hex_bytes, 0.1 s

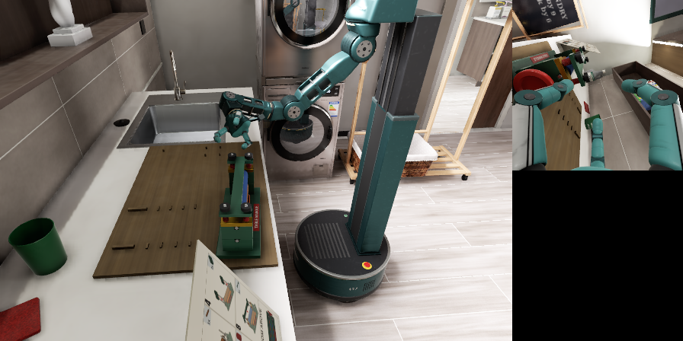R -87 485 932, -8 -9 -99, -71 -70 12, 84, tips 0 -51 153, 43 25 152, -43 25 152. Base. Camera 672, -1 56 83, 100 2 0

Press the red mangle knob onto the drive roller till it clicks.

8BC8C77CB7CE8177AD6E7800800800800800800800800800800800800
